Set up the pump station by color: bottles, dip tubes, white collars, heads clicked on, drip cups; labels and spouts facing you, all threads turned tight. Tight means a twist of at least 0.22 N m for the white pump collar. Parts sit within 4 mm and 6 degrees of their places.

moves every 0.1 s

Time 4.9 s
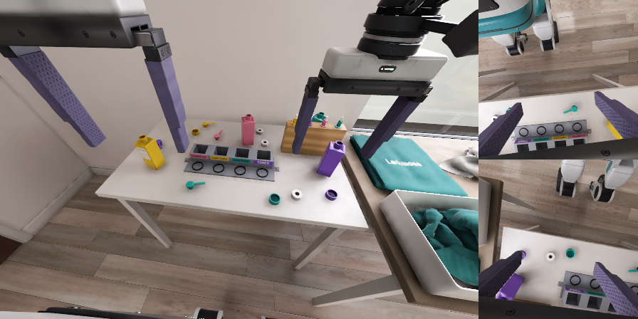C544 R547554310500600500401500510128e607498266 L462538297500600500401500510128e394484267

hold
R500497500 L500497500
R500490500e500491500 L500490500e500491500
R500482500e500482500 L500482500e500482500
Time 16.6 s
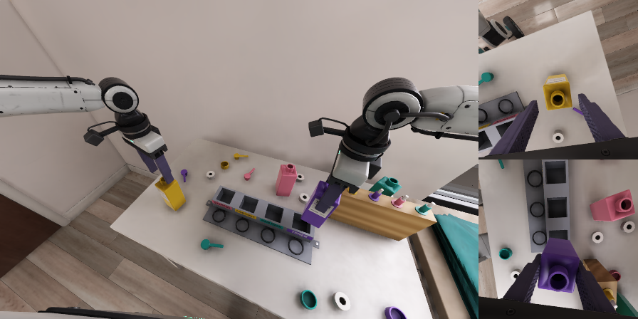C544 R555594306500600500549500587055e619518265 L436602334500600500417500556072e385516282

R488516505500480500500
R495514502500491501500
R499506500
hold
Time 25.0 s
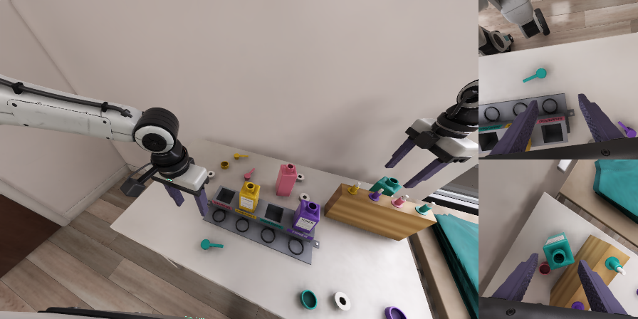C544 R630601332500600500505500400072e626525257 L466606307501600501407501538072e394512289

R500499499500543500500 L452514479e457522467
R500499499500542500500 L457517481e460529466
R500499500500542500500 L470519487e474526476
R500501500500541500500 L484518494e488520489
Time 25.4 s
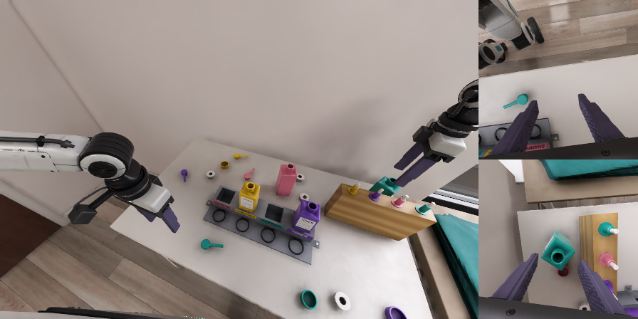C544 R630600331500600500443500418072e626524257 L447612298501600500407501538072e377523275

R501504500500532500500 L494511498e496511497
R501506500499520500500 L498504500
R500504500500510500500
hold
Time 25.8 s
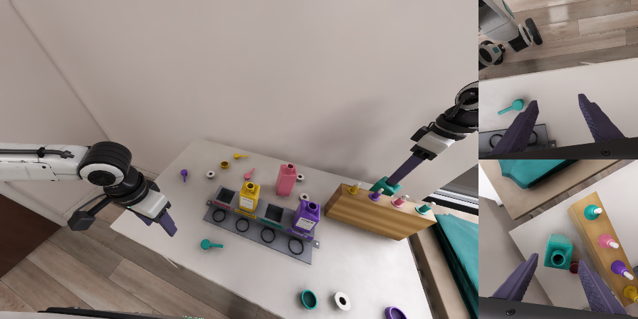C544 R630602331500600500414500450072e625524257 L444616297500600500407500538072e376526274

hold
hold
R501511500
R501524500500501500500
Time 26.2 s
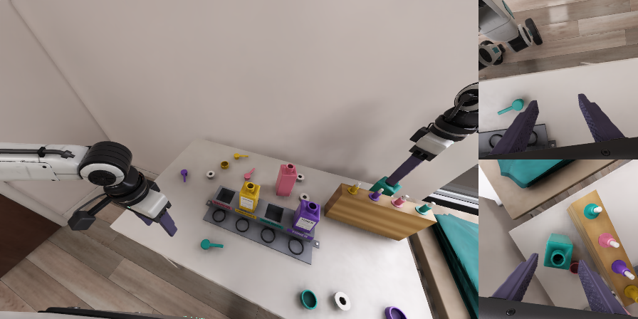C544 R630604332500600500414500450072e626525257 L444616297500600500407500538072e376526274

R501534499
R500537500
R500531500
R500521500
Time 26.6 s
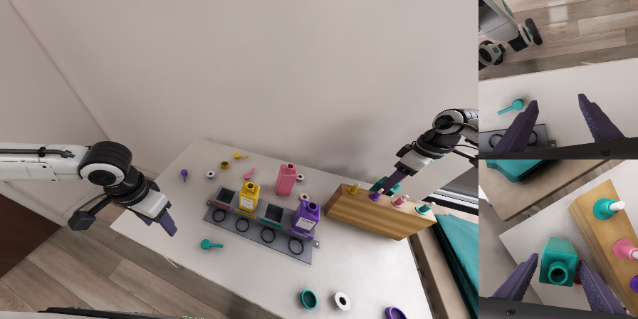C544 R630618331500600500413500450072e625531259 L444616297500600500407500538072e376526274

R500510500
hold
R500500500
hold
R500500500500500500480
hold
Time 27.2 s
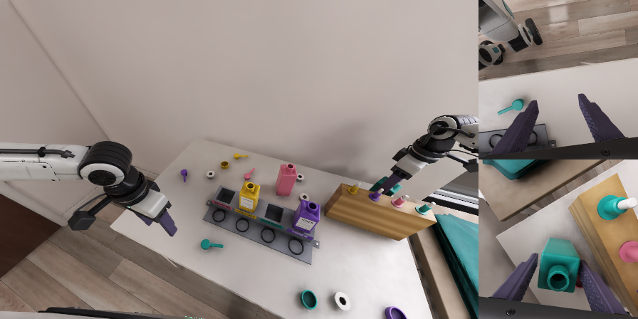C544 R630621331500600500413500450072e625532259 L444616297500600500407500538072e376526274

hold
hold
R500498500
R499488500500499500500
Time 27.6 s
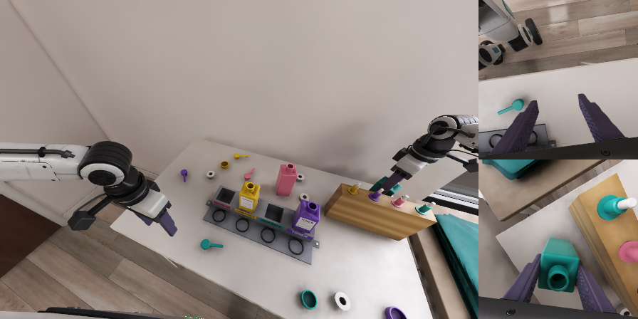C544 R630621331500600500413500450055e625532259 L444616297500600500407500538072e376526274

R497474502500495500496
R486464508500482500500
R474461513500469500500e492482510
R468466517500461500500
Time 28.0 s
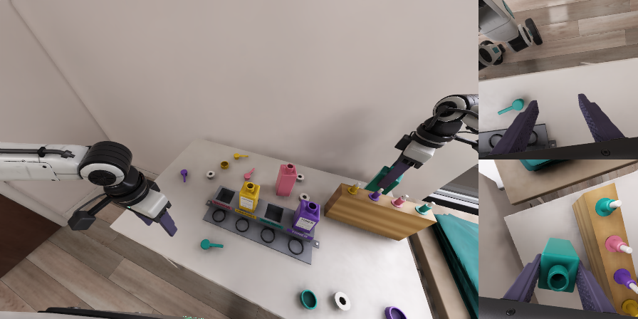C544 R624608334500600500430500429055e623526261 L444616297500600500407500538072e376526274

R466472518500457500500 L500500500
R465476518500455500500
R465476518501455500500
R464475517500456500500
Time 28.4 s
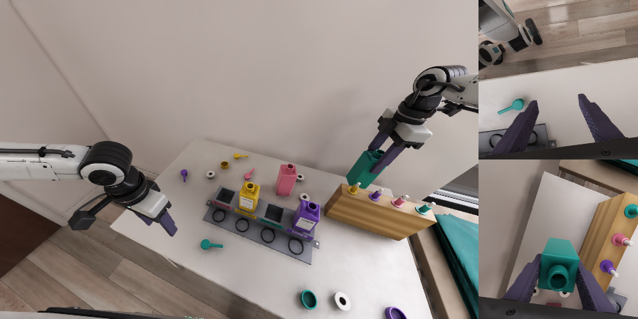C544 R609597342500600500490500400055e617522268 L444616297500600500407500538072e376526274

R464475515500456500500
R464476513500455501500
R465476511500455501500
R464476508501455500500
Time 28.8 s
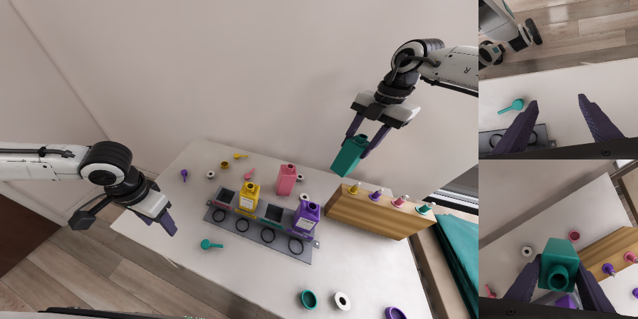C544 R593586348500600499556499417055e609519275 L444616297500600500407500538072e376526274

R464476504501455500500
R463475501500456500500e484487508
R463475499500456500500e485487507
R463476496500455500500e487489505
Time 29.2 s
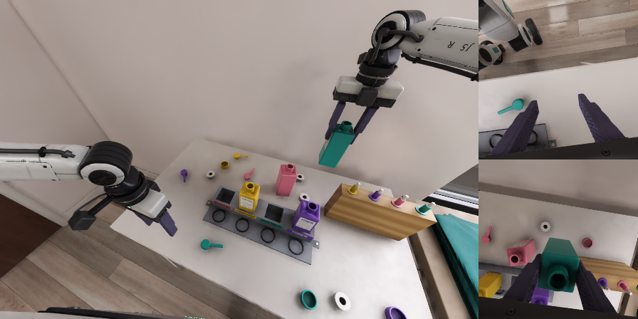C544 R577576349501600500596499472055e602514279 L444616297500600500407500538072e376526274

R463476492500455501500e488490505
R462477490500456501500e488490504
R462480487500456500500
R459487483500455500500
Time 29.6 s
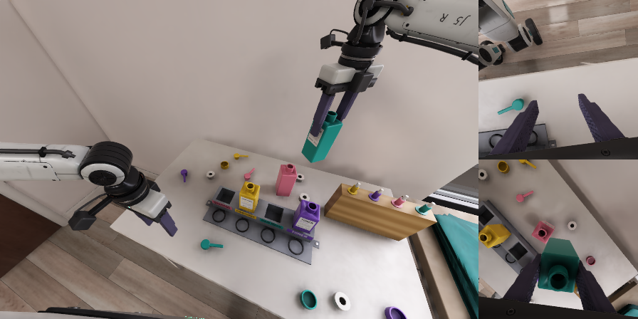C544 R560566345500600500592500539055e597510281 L444616297500600500407500538072e376526274

R458498478500456500500
R460514472499462500500
R464527468499469500500
R471537467499477501500
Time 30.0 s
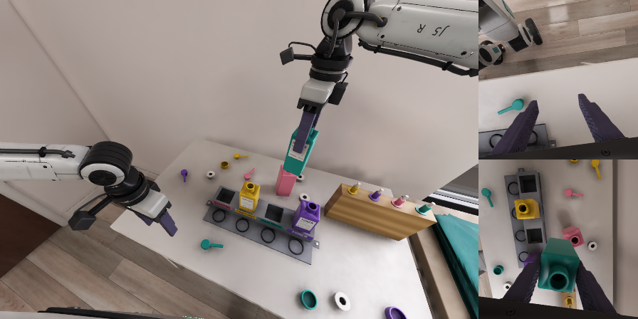C544 R542572333501600501554499584055e596512282 L444616297500600500407500538072e376526274

R477543468499485501500
R481546469499491501500e505516502
R484545472500495500500e502515503
R489536478500498500500e500512503
